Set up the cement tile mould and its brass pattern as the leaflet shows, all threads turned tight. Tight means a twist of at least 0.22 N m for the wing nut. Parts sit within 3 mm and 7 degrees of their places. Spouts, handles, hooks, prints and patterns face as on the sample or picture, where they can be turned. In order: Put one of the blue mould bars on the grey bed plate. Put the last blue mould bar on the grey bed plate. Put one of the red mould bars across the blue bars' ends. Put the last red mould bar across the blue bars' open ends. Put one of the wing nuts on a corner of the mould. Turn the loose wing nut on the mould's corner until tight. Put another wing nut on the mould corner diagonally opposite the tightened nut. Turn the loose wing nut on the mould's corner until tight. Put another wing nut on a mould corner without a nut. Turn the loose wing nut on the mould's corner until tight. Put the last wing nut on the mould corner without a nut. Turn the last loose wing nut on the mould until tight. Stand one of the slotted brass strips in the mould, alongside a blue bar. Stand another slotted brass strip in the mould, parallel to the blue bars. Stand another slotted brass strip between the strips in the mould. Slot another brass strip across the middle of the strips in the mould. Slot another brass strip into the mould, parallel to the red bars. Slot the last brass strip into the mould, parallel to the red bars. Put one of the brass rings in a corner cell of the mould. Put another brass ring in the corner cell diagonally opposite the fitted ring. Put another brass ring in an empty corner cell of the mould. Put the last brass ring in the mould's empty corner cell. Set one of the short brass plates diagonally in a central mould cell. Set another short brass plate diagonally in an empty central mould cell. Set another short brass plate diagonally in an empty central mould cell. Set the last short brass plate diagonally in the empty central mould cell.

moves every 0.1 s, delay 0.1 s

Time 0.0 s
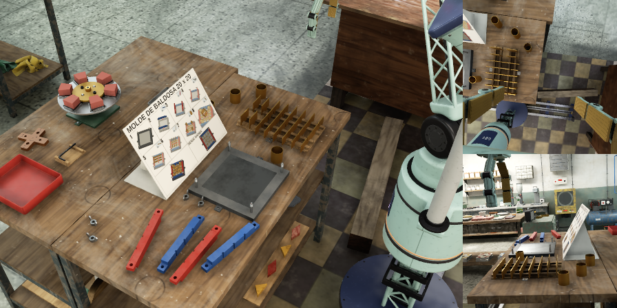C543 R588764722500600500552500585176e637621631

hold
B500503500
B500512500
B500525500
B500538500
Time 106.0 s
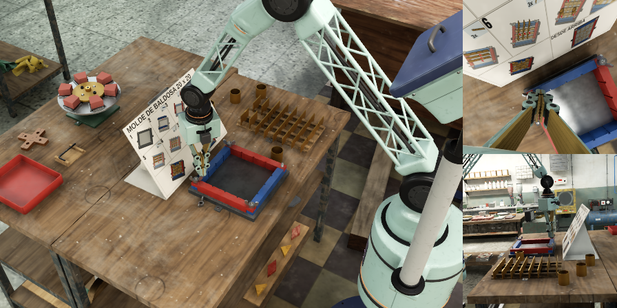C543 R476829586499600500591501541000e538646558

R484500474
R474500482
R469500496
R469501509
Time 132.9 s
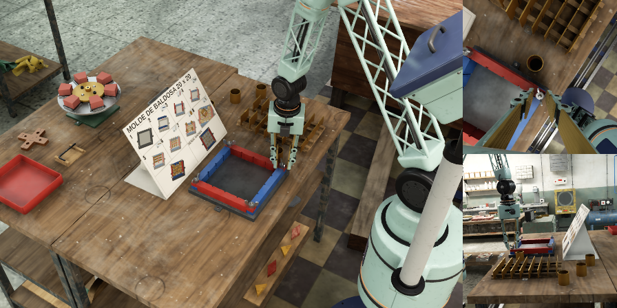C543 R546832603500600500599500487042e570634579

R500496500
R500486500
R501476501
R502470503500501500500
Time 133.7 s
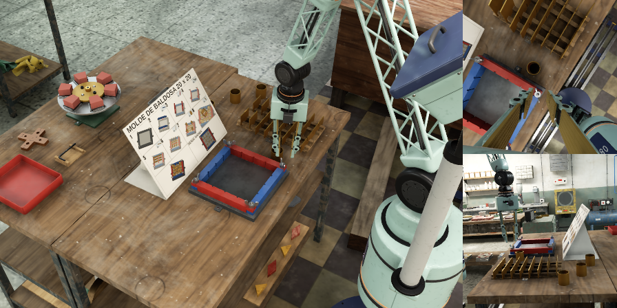C543 R550819609500600500599501483026e584627576

R531500548500510499500
R532500549501511499500
R532501549502511499500
R532500550502511498500
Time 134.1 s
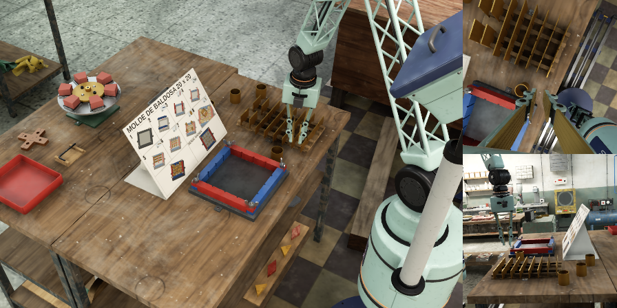C543 R562819628499600498595501468020e593629587

R532501549502510498500
R531502548502510498500
R528506542502509498500
R520515531502507498500
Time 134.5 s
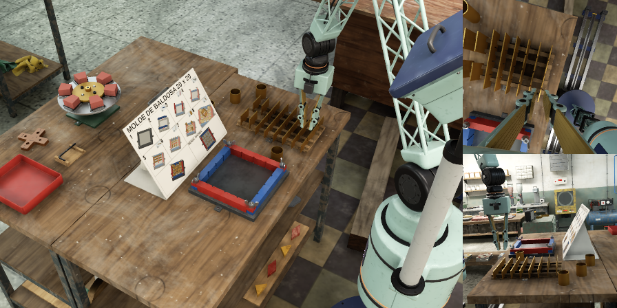C543 R575819648499600498589500455020e601633598

R512522519502505498500
R506521508
R502516502
R500509499
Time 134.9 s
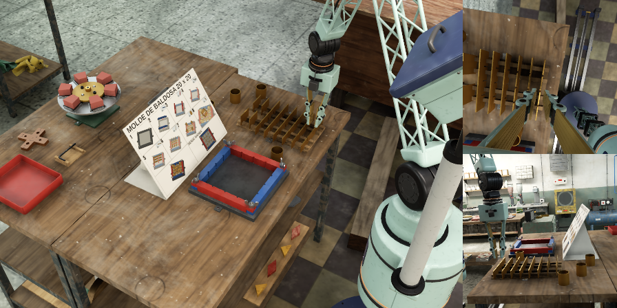C543 R579826655500600499586500450020e601637605

R499504500
hold
hold
hold
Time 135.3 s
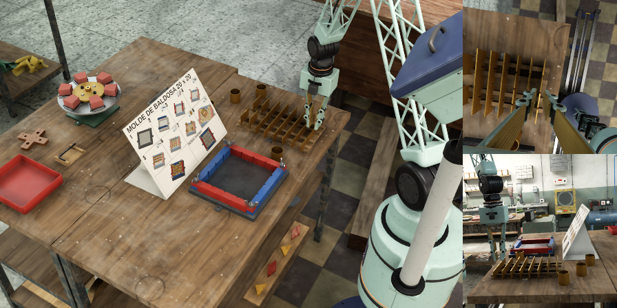C543 R579829655500600500587500450020e599638606

R500506500
R500512500
R500518500
R500519500
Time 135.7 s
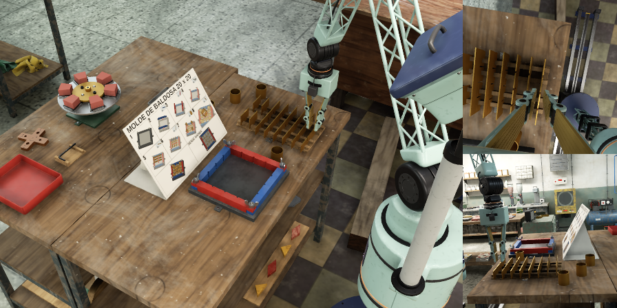C543 R579832655501600500587500450020e598641609

R500517500
R500513501
R501506500500501501500
hold
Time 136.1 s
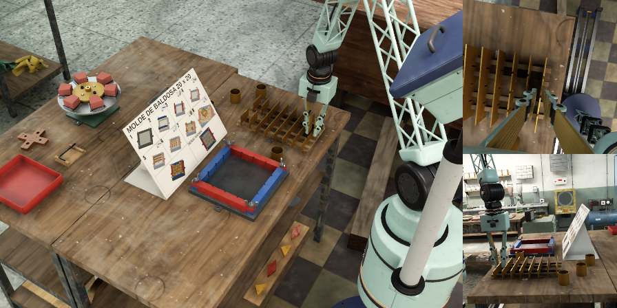C543 R579838655500600500586500450020e597645613

hold
R499500499501500500480
hold
hold
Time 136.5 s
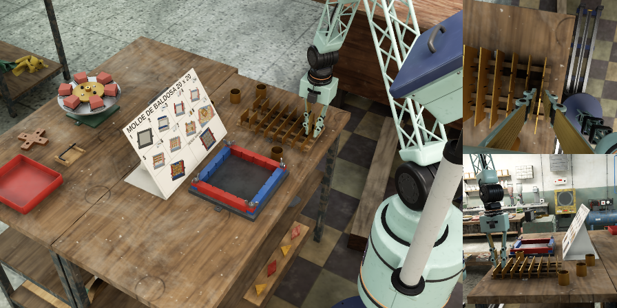C543 R579839655500600500586500449019e597645613

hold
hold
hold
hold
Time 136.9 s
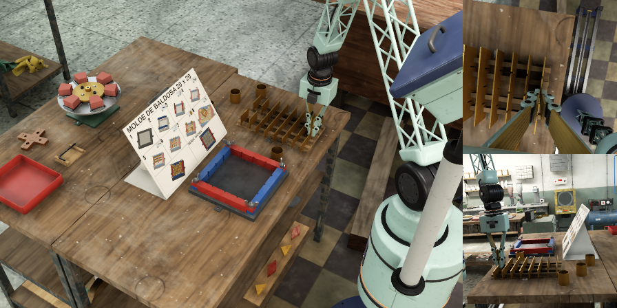C543 R579839655500600500586500449002e597645613

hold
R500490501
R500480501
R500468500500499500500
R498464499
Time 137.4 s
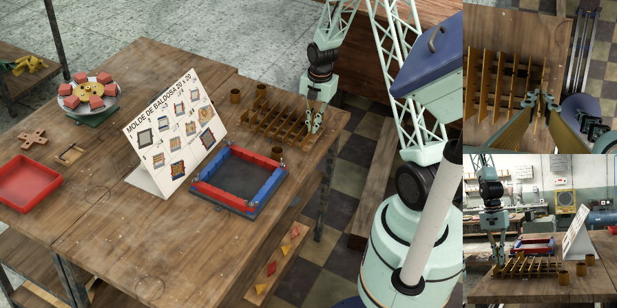C543 R579832655500600501586501449004e599640608

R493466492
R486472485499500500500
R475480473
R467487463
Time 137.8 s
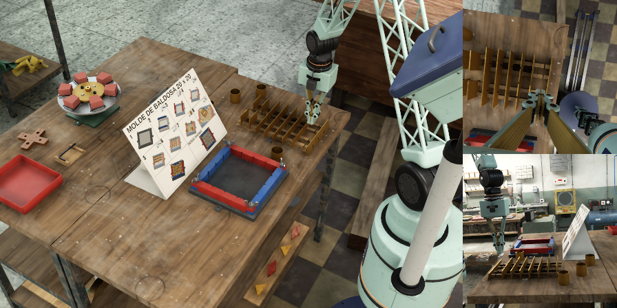C543 R574819649500600501586501450000e599632596

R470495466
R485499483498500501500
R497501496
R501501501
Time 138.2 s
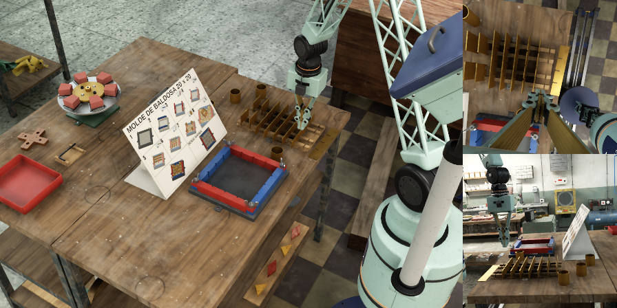C543 R566818640500600500586500450000e595630590

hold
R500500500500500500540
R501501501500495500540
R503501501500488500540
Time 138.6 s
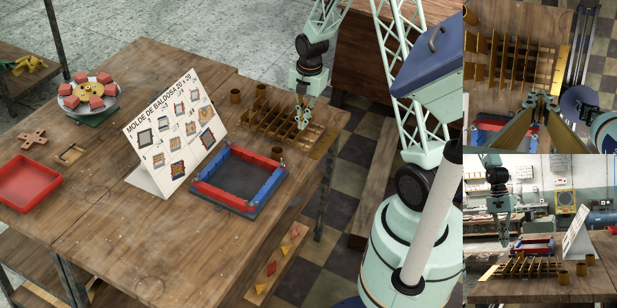C543 R566818640500600500586500450000e595630591

R507501503500479500540
R510501503500471500538
R511501504500465500500
R512501505500463500500
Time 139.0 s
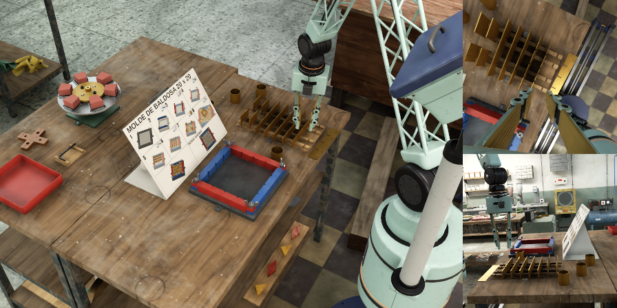C543 R570819641499600499599500488046e597630592

R512501505501463500500
R513501505501462500500
R512501504501462499500
R512501505500462499500
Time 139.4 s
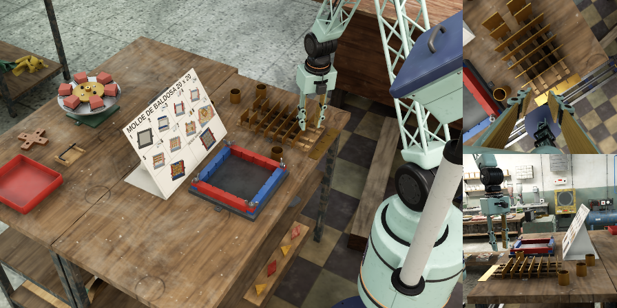C543 R575819643499600500591501541046e600630594

R512501505500462499500
R512501506500462500500
R512502505500462500500
R512502505501463499500
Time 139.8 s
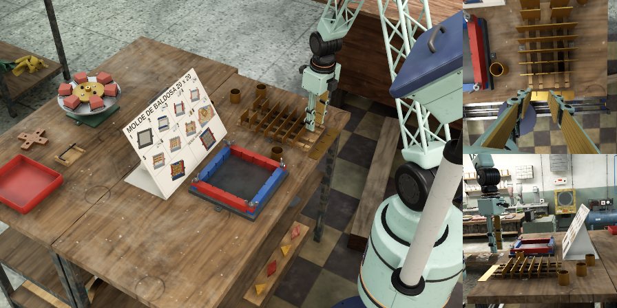C543 R580820646499600499557501582046e603631596

R512501504501463499500
R512501504501462500500
R512501505500462500500
R512502505500462499500
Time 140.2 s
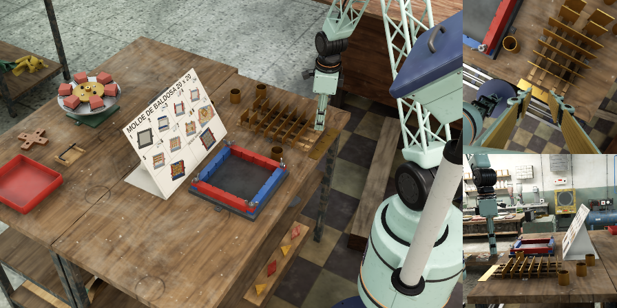C543 R585820647499600500506500600046e605631597

R512501505500463499500
R513501505500463500500
R513502505500462500500
R511504505501462500500
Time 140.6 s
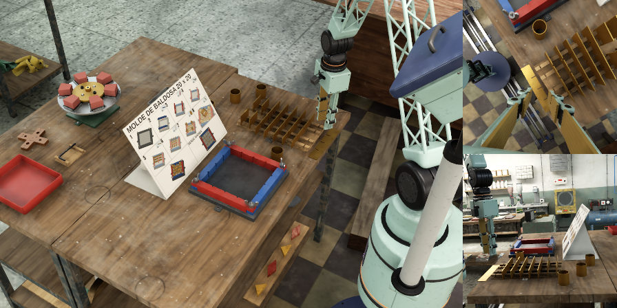C543 R589821649500600499460500592046e608631598

R511507505501465499500
R510511504500469499500
R507519503500477499500
R504526502500485500500
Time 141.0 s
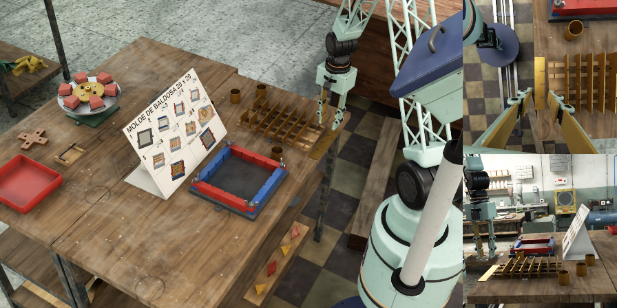C543 R594825651500600499420500560046e609634604

R502525500501493500500
R501520500
R501512499
R500507500
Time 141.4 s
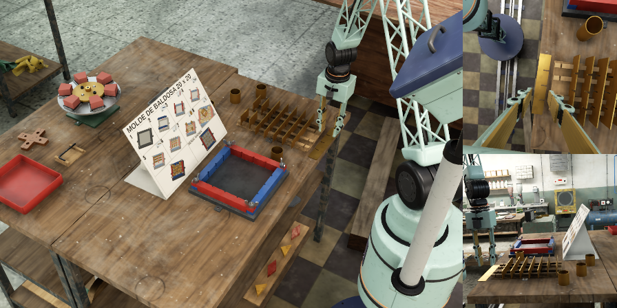C543 R594834651500600500416500555046e607639611

hold
hold
hold
R501507500
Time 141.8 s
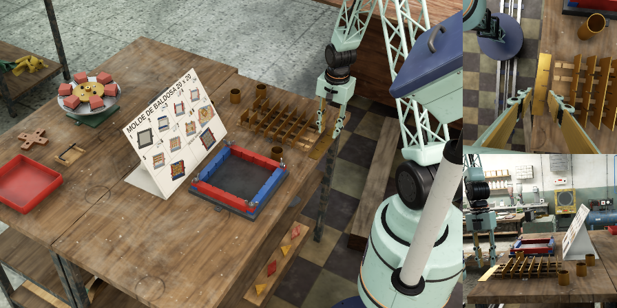C543 R594835651500600500416500555046e607640611

R501515500
R500520501
R500518500
R500513500500500500500
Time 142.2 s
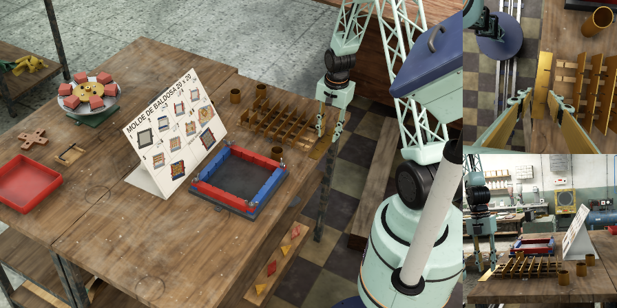C543 R594841651500600500416500555046e606644616

R500510500
R500507500
R500509500
hold
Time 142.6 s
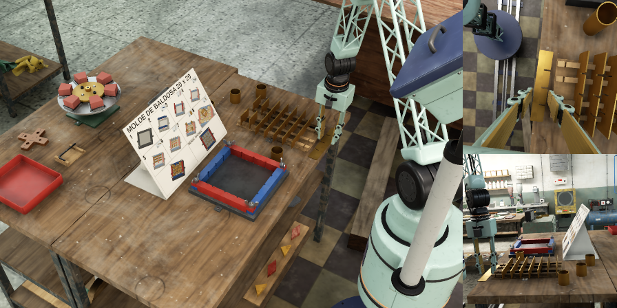C543 R594843651499600501416498555046e606645618

hold
R501503500
R500498499
R498496497
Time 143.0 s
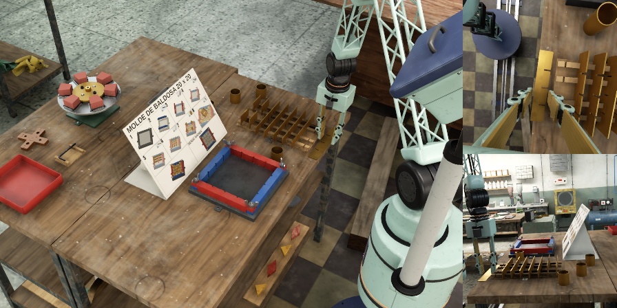C543 R594843651499600501416499555046e606645617

R496496495
R496498493
R496501493
R497504495
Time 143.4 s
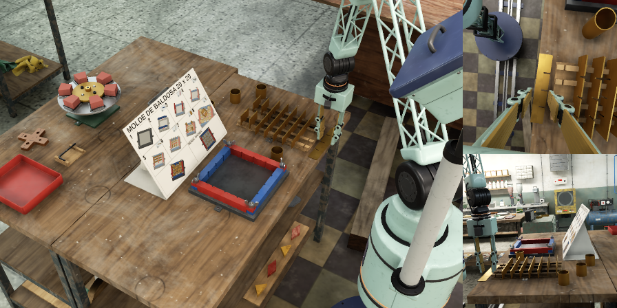C543 R593842649500600500416500555046e604644616

R498506498
R500508500
R500507500
hold
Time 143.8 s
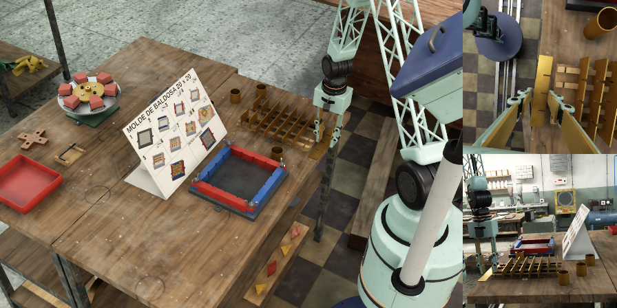C543 R592845648500600500416500555046e603646618

R501502500
hold
R500502500
R500502500500500500484
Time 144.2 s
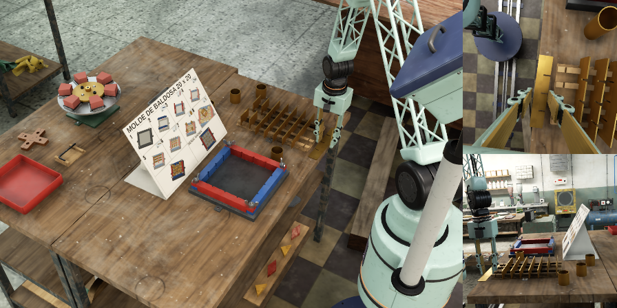C543 R593845648500600500416500555046e603646618

hold
hold
hold
hold
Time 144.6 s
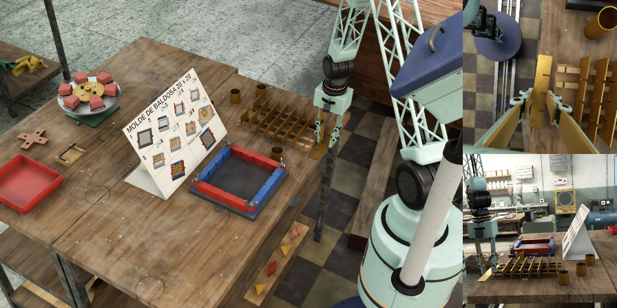C543 R593845648499600500416499555037e603646618

hold
R500493500
R500483500
R500472499
R500467500
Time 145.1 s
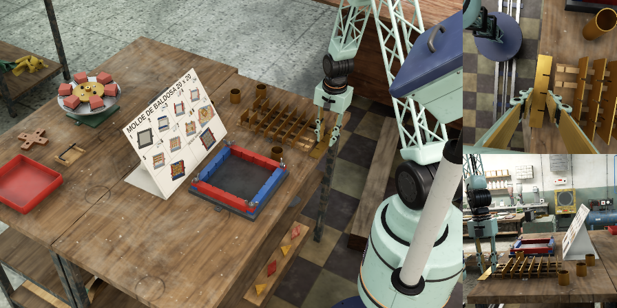C543 R593840648500600500416500555037e605642613

R498465503499502500500
R495467508499505500500
R487474520499513500500
R479481533500522500500
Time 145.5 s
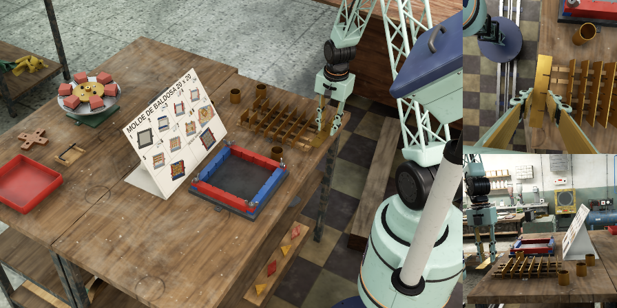C543 R592828650500600500418500557037e607635605

R473489543500528499500
R471495547500530500500
R469499548501531501500
R469500548502531501500
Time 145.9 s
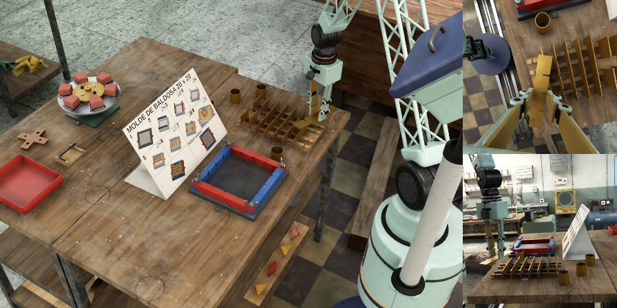C543 R580822668501600498449503586037e602640610

R469500548503531501500
R470500548503531501500
R470501548503531501500
R469501548502531501500
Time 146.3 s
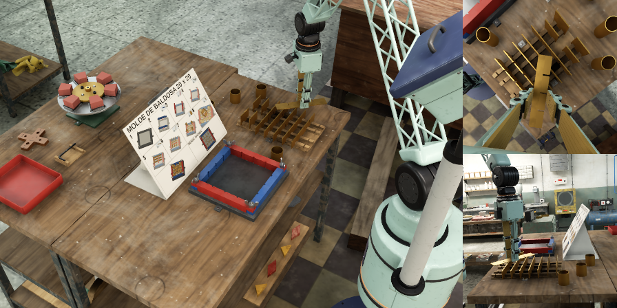C543 R569822685501600498486502599037e597647616

R469500548502532501500
R469500548502532501500
R469500548503531501500
R469501549503531501500
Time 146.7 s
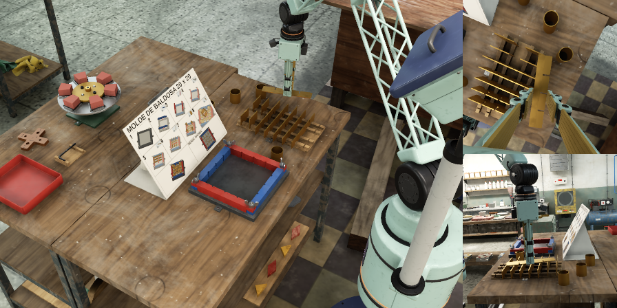C543 R555822707501600498536502593037e589662628

R469501549503531501500
R470501548503531501500
R471500544503529501500
R474501539503526501500
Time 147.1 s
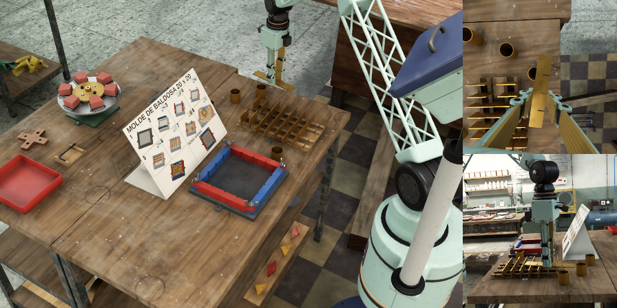C543 R542822726501600498573501568037e582677638

R482504528503518502500
R491507517502510502500
R497506507502504502500
R499503503
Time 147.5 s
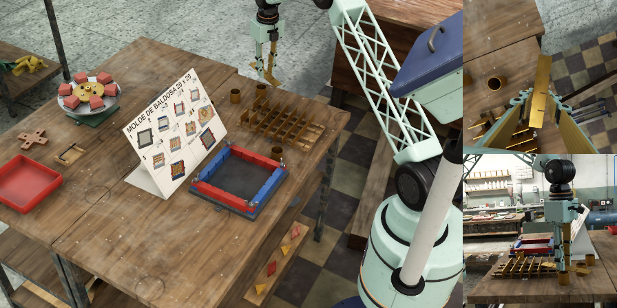C543 R536824736501600499587500550037e579685642

R500500500501501500500
hold
hold
R500502494
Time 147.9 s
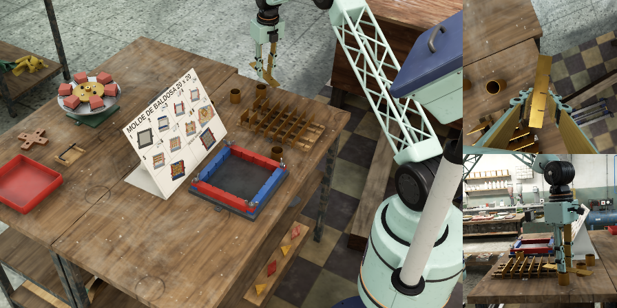C543 R535825737500600500588500548037e579685642

R500506486
R499509478
R499510476
R500510481
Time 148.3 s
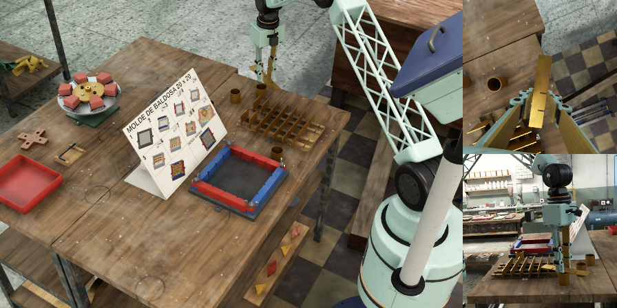C543 R535828730500600501588500548037e579680639

R500509489
R500508495
R500508498499499500513
hold
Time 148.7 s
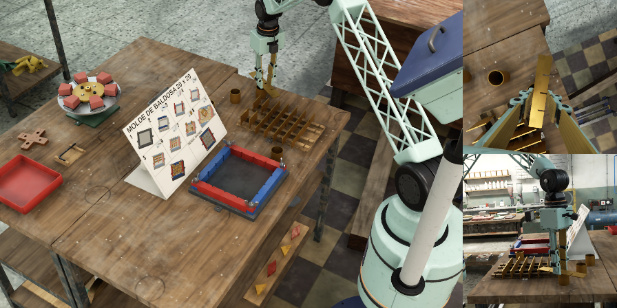C543 R535832726500600500587500548037e578681639

R500501500500500500500
hold
hold
hold
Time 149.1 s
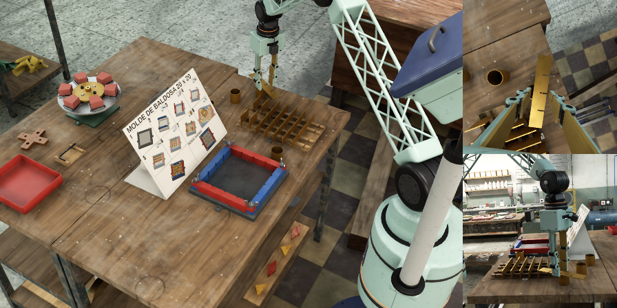C543 R535832726500600500587500549051e578681639

R500493500499500501500
R501486501498500503500
R504484502495500509500
R506489504492500515483
R509495506489500520500
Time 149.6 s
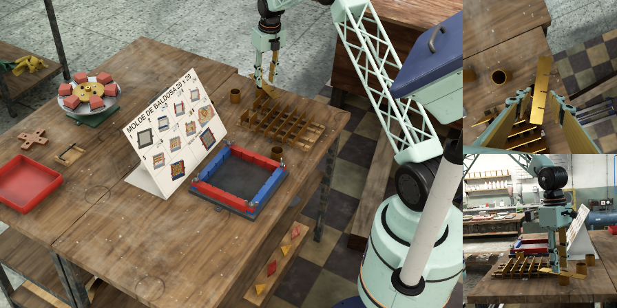C543 R536827726493600496587509549051e584679640

R510497507487500524500
R510499507485500527500
R511500508485501528500
R510502508485501528500
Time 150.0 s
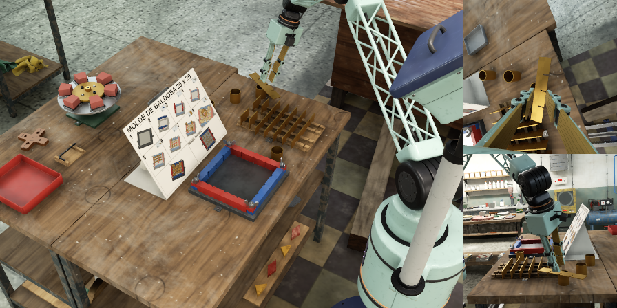C543 R540826729463590479579543544034e601689652

R510503507485500528500
R511505508485500529500
R511506507485501529500
R511507507485501528500
